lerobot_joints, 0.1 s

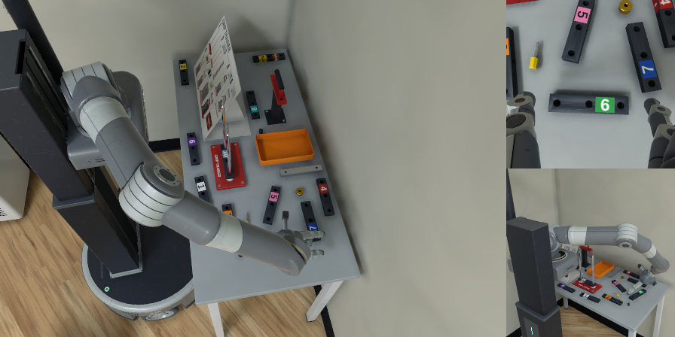R joints 75 78 41 79 -39 60 -38, 508 -325 809, 13 48 -87, 96 -28 -1, 152, tips 0 -93 176, 30 125 157, 0 90 178, -30 124 157. Torso joints 872. Base. Camera 276 -772 1981, 15 53 -84, 97 -23 3
{"j1.pos": 74.6, "j2.pos": 78.4, "j3.pos": 41.1, "j4.pos": 79.5, "j5.pos": -39.3, "j6.pos": 60.3, "j7.pos": -38.1, "grip.pos": 100, "thumb_x.pos": 0.0, "thumb_y.pos": -92.6, "thumb_z.pos": 176.4, "index_x.pos": 30.3, "index_y.pos": 124.9, "index_z.pos": 156.7, "middle_x.pos": 0.0, "middle_y.pos": 90.1, "middle_z.pos": 178.4, "ring_x.pos": -30.3, "ring_y.pos": 124.2, "ring_z.pos": 157.2, "t1.pos": 872.4, "forward.pos": 0.0, "left.pos": 0.0, "turn_left.pos": 0.0}

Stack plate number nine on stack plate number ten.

{"j1.pos": 74.7, "j2.pos": 79.2, "j3.pos": 41.3, "j4.pos": 78.1, "j5.pos": -39.5, "j6.pos": 61.8, "j7.pos": -40.4, "grip.pos": 100, "thumb_x.pos": 0.0, "thumb_y.pos": -92.7, "thumb_z.pos": 176.3, "index_x.pos": 30.3, "index_y.pos": 124.8, "index_z.pos": 156.8, "middle_x.pos": 0.0, "middle_y.pos": 90.2, "middle_z.pos": 178.9, "ring_x.pos": -30.3, "ring_y.pos": 123.7, "ring_z.pos": 157.9, "t1.pos": 872.4, "forward.pos": 0.0, "left.pos": 0.0, "turn_left.pos": 0.0}
